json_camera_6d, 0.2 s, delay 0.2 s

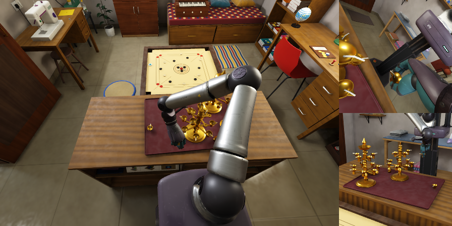R 46 161 814, -4 66 75, 53 65 -54, 12, tips 15 35 123, 24 62 124, 6 62 124, -10 43 56, -22 42 51. Base. Head -6 54. Camera 1718, 0 -58 -81
{"arm": {"position": [0.046, 0.161, 0.814], "rotation": [0.846, -0.378, 0.377, 0.532, 0.650, -0.543], "gripper": 0.012, "thumb": [0.015, 0.035, 0.123], "index": [0.024, 0.062, 0.124], "middle": [0.006, 0.062, 0.124], "ring": [-0.010, 0.043, 0.056], "little": [-0.022, 0.042, 0.051]}, "base": [0.000, 0.000, 0.000], "head": [-0.099, 0.951]}

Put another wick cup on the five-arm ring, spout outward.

{"arm": {"position": [0.110, 0.115, 0.793], "rotation": [0.995, 0.089, 0.043, -0.042, 0.775, -0.631], "gripper": 0.000, "thumb": [0.017, 0.042, 0.121], "index": [0.023, 0.057, 0.123], "middle": [0.006, 0.059, 0.123], "ring": [-0.010, 0.044, 0.056], "little": [-0.021, 0.041, 0.052]}, "base": [0.000, 0.000, 0.000], "head": [-0.099, 0.950]}
